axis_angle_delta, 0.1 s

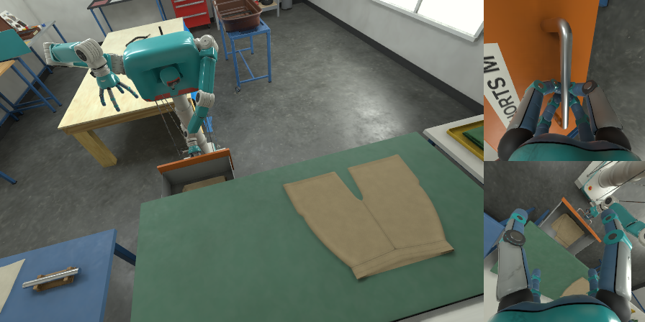R 475 -175 686, 0 0 -100, 0 100 0, 126, tips 0 -73 123, 72 0 123, 0 72 123, -72 0 123. L 415 16 83, 78 -1 -62, -44 -71 -55, 1, tips 0 7 121, 6 0 118, 0 -7 118, -4 0 120. Base. Camera 1439 229 1190, -65 5 -76, 22 97 -12

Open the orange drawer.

right position: -0.2 0.0 0.1; rotation: 0.02 -1.00 -0.02 0.1
left position: -0.4 -0.1 0.5; rotation: -0.59 0.68 0.43 0.2; gripper: 0.0; thumb: 0.0 -1.8 -1.4; index: -1.8 0.0 -1.5; middle: 0.0 2.1 -1.6; ring: 2.5 0.0 -2.2
base: -1.4 0.0 0.0
